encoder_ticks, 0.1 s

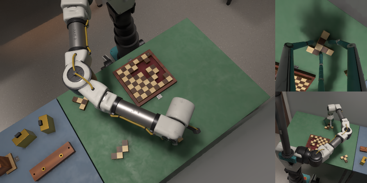R joints 91 33 -86 64 -95 88 -57, 688 -183 27, 0 -1 -100, -5 -100 1, 60, tips 0 -36 199, 31 19 199, -32 18 199. Torso joints 260. Base. Camera 796 -373 961, -35 17 -92, 57 82 -7
3083,2427,1065,2772,965,3051,1402,60,0,-36,199,31,19,199,-32,18,199,260,0,0,2048

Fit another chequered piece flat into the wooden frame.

3080,2427,1065,2772,963,3046,1402,60,0,-37,199,31,19,199,-32,18,200,260,0,0,2048
